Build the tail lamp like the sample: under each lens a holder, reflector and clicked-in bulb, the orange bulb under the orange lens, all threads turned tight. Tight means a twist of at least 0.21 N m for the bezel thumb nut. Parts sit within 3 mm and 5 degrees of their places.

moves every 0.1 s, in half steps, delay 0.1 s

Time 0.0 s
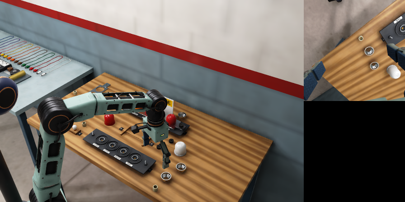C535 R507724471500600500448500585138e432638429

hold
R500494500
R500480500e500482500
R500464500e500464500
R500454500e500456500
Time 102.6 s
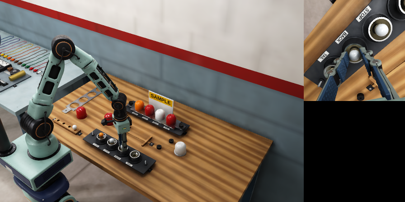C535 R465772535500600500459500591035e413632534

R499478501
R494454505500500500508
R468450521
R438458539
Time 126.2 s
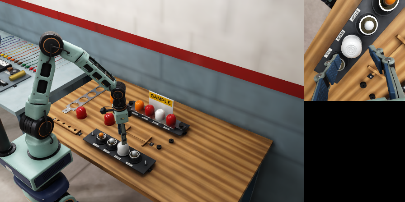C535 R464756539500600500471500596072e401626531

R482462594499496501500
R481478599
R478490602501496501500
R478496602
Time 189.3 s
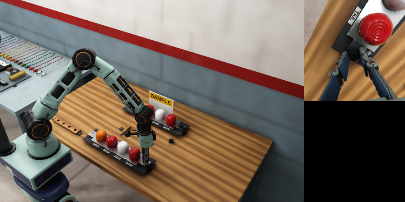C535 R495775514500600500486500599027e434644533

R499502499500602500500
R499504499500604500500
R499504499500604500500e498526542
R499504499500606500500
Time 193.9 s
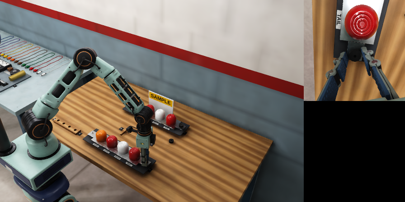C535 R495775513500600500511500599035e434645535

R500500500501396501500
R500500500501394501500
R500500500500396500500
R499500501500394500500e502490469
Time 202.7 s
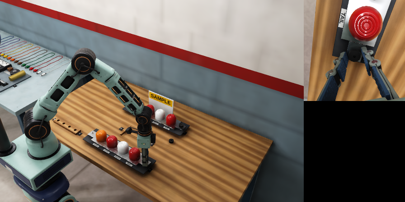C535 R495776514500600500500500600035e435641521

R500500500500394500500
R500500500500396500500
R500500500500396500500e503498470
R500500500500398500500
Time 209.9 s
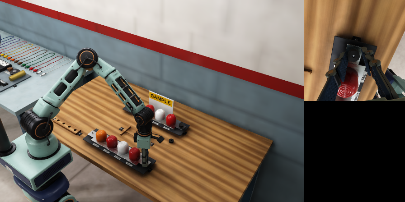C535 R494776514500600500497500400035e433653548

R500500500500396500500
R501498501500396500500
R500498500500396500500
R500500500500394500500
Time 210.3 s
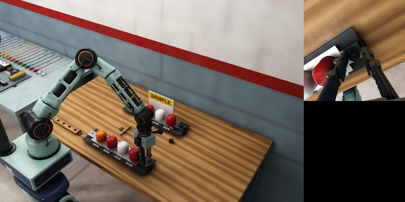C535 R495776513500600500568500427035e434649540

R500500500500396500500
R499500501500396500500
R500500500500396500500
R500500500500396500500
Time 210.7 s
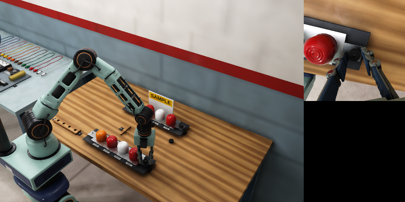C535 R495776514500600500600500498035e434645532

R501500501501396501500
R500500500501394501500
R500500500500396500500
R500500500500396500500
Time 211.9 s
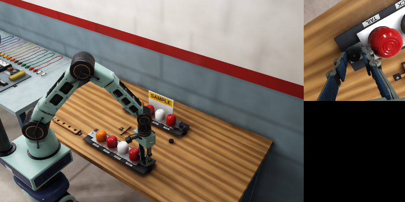C535 R495776513500600500421500561035e437640506

R499500501500398500500
R499500501500396500500
R500500500500396500500
R500500500501394501500
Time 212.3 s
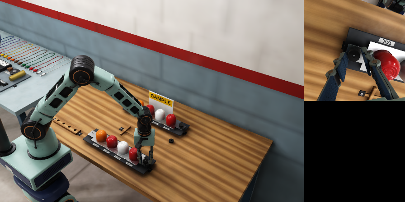C535 R494776514500600499401500486035e438641499

R501500501501396501500
R501500501501396499500
R500500500501394499500
R499500499500396500500
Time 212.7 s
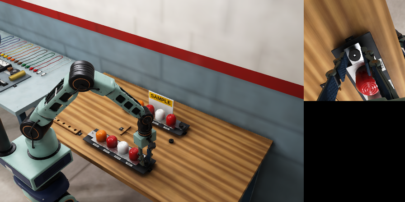C535 R495776514500600500433500426035e439642492

R500500500500396500500
R501500501500396500500
R500500500501400499500
R500500500501436499500
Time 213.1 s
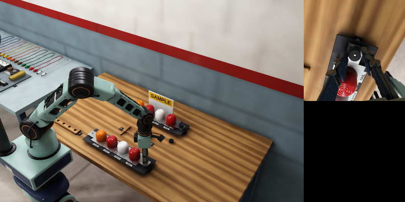C535 R495776514500600500507500400035e439645484

R500500500500478500500e502506485
hold
R500500500500500500485
hold
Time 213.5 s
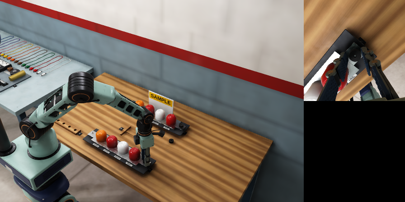C535 R495776514500600500535500406035e440646480

hold
hold
hold
hold
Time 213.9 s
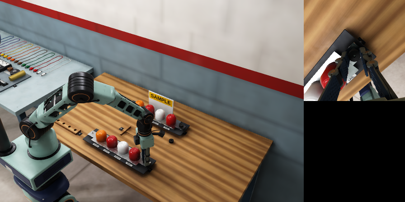C535 R495776513500600500535500406027e440646480

R500500503500506500492
R499500501500542500500
R499500501501582501500
R499500501501600501500
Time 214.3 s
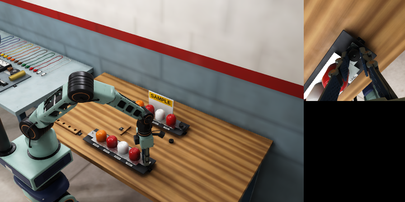C535 R495776513500600500514500401027e439645483

R499502501500606500500
R499502501500604500500
R499502501500604500500
R499502501500604500500
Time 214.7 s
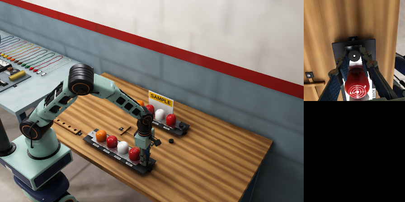C535 R495776513500600500439500420027e439642492

R499502501501604501500
R499502501501604501500
R499502501500606500500
R499502501499604501500
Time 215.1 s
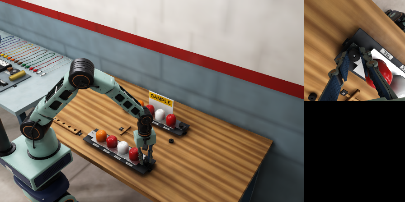C535 R495776513500600500401500489027e438641500

R499502501500602500500
R499502501500606500500
R499502501499604501500
R500502500499604501500
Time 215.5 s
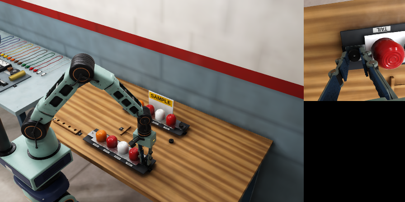C535 R495776513501600500417500555027e437640506

R500502500500604500500
R500502500500604500500
R500502500500604500500
R500502500500606500500
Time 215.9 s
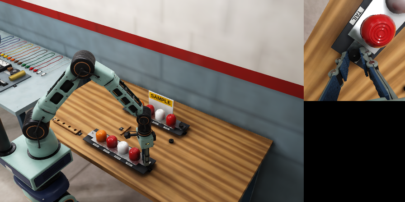C535 R495776514500600500491500600027e436641516

R500502500500604500500
R500502500500604500500
R499502499500604500500
R499502499500606500500
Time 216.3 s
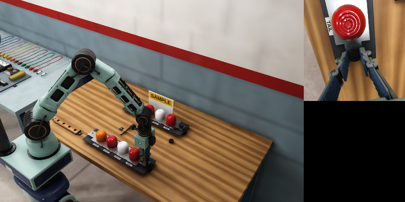C535 R495776514500600500557500582027e436642522

R499502499500606500500
R499502499500606500500
R499502499500604500500
R499502499500604500500
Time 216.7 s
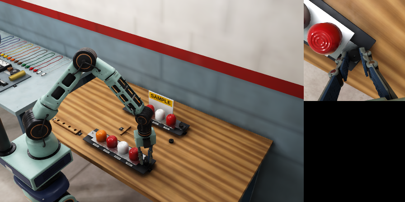C535 R495776514500600500599500516027e435644530

R499502499500602500500
R499502499499584501500
R499502499499564501500
R499502499499554501500
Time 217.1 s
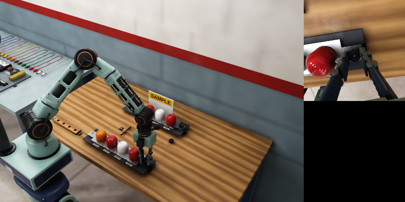C535 R495776514500600501581500441027e434648538

R499502499500552500500
R499502499500550500500
R499502499499550501500
R499502499499534501500
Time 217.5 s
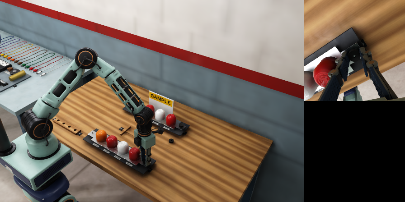C535 R495776514500600501552500415027e434650542

hold
hold
R499502499500502500510
R499502499500502500508
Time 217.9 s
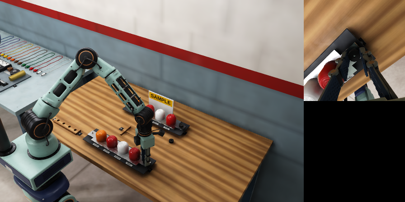C535 R495776514500600500543500410027e434650543

hold
hold
R500500500499494499500
R500500500500458500500
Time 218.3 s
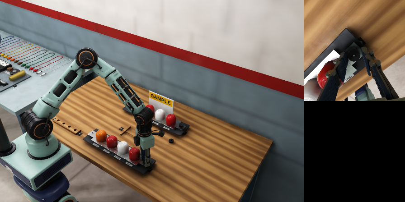C535 R495776514500600500543500410035e434650543

R500500500500418500500
R501500499500398500500
R500500500500394500500
R501498501500394500500
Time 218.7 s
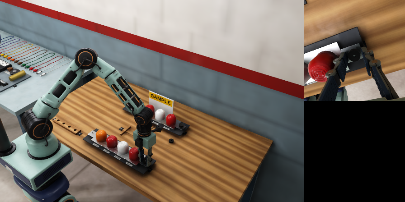C535 R494777513500600500582500443035e434647538

R500498500500394500500
R500500500500394500500
R500500500500392500500
R501500501500394500500
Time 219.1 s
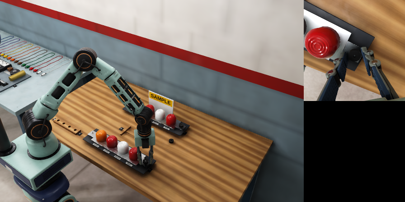C535 R495776513500600500598500521035e435644529

R500500500500396500500
R500500500501396501500
R500500500501396501500
R500500500500394500500
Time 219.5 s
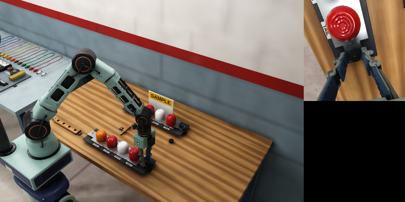C535 R495776514500600500552500585035e436642521

R500500500500392500500
R500500500500392500500
R500500500500392500500
R499500501500396500500
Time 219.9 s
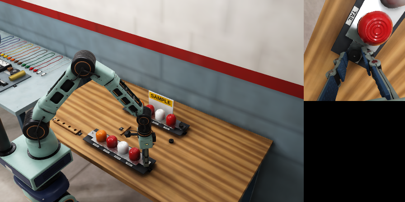C535 R495776513500600500473500596035e437641513

R500500500500398500500
R500500500500434500500
R500500500500476500500
hold
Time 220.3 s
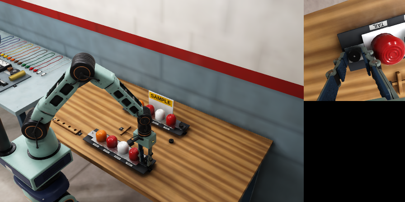C535 R495776513500600500418500558035e437640507

hold
R505478506501502501511
R513460518
R531464544
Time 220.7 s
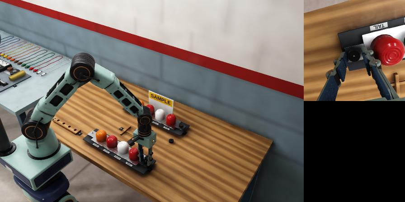C535 R495775514500600500417500556036e437640506

R550482568500502500500
R560494580
R560500580
R559504581500502500500
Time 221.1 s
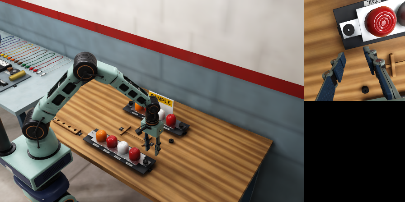C535 R505769527499600500418500557046e439643512

R560508580
R559512579501502499500
R558516577
R554520573
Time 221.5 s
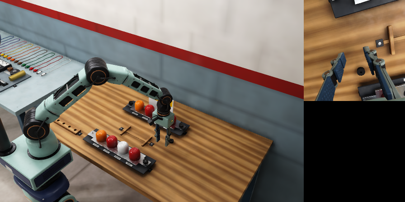C535 R518771545499600500419499558046e448655522

R548526567
R536530546500502497500
R524528530
R512516513
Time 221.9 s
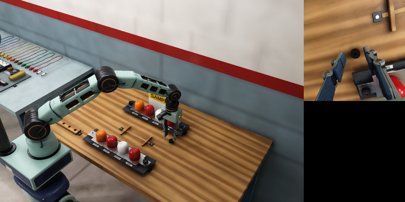C535 R528776559499600499419499559046e455669530

R504506504
hold
hold
R499514499
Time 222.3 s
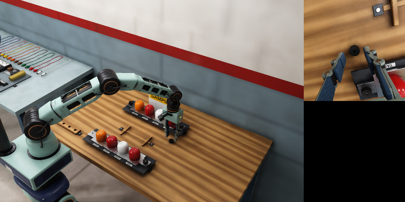C535 R530779561500600500419500559046e456672531

R499528499
R499530499
R500522500
R499514499
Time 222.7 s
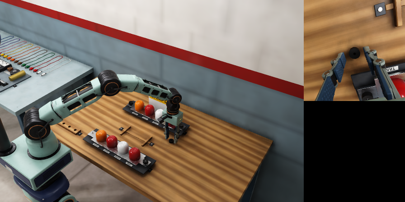C535 R529784560500600500419500559046e457675531

R500506500
R500502500
R500500500500500500474
hold
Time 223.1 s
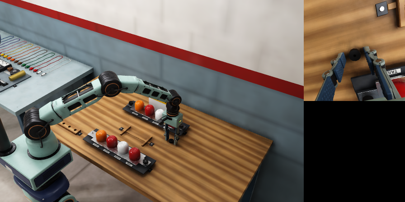C535 R529785560500600500419500559046e457675531

hold
hold
hold
hold
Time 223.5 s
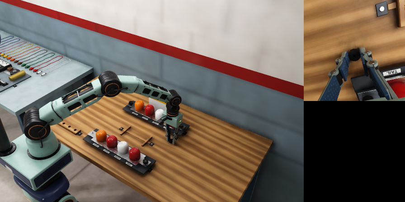C535 R529785560500600500419500559027e457675531

R500500500500500500493
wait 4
R490478501500490500500
R480456502500480500500
R463448503500472500500
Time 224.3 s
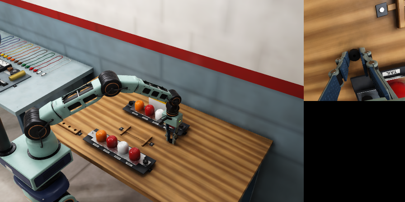C535 R528782560500600500416500555026e455670530

R449456503500468500500
R442464504501466501500
R437466505501464501500
R437470505499464501500
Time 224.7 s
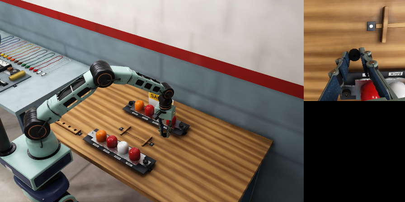C535 R518773561501600501407500536026e449659528

R437470505499464501500
R435472505499464501500
R435474505501466501500
R435476505500466503500
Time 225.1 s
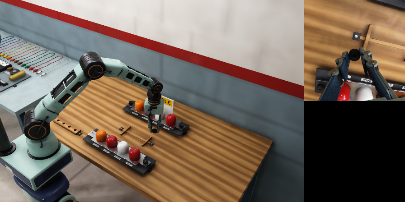C535 R502766562501600500400501506026e439645524

R435476505499464501500
R433476506500464500500
R433478506500464500500
R432480504499466501500
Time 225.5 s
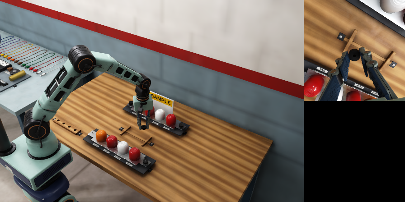C535 R490762563501600501402501482026e432639522

R430482506500466503500
R433484506500464503500
R432484504499464501500
R432486504500466500500
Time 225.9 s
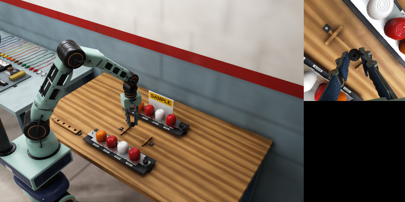C535 R472757565500600500412500452026e421631519

R432486504501464501500
R430488506500464503500
R430490506499464501500
R430494506500466500500
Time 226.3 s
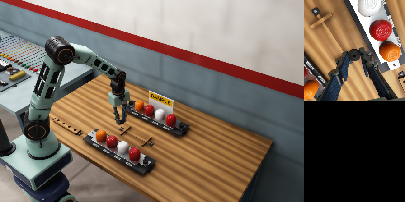C535 R459754565500600501426501433026e414627517

R430496506500466500500
R432498504501464501500
R430502506500464503500
R430508506499466501500
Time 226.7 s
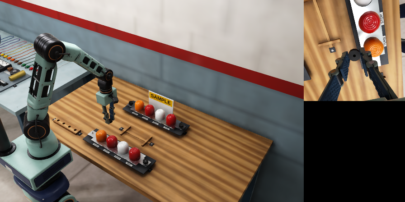C535 R442754567500600501450501413026e403623515

R430514506500466500500
R435522505501464501500
R440530505501464501500
R447542504499464501500
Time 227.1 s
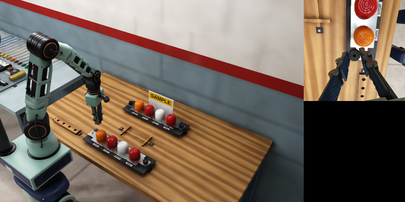C535 R428756568501600501471501404026e400622515

R457552503500466500500e536516522
R474552504501470501500
R487544501501476501500
R496526501500488500500
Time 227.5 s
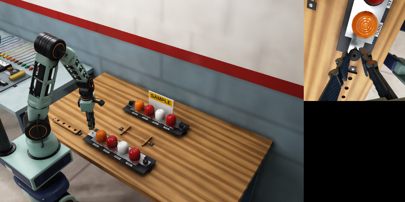C535 R419768569500600500499500400026e409626522

hold
R500498500500500500500
hold
hold
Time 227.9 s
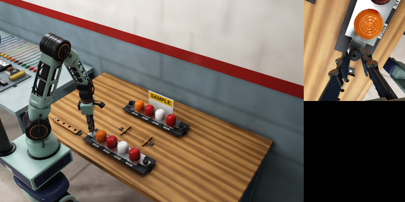C535 R419770569500600500502500400026e409626522

R501502499
R503502495
R503504495
R501504499
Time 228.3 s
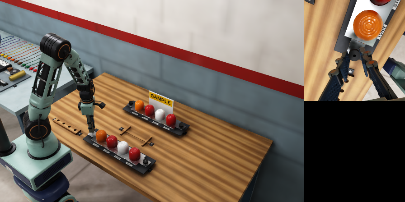C535 R419771568500600500502500400026e410626522

R500508500
R500510500
R500508500
hold
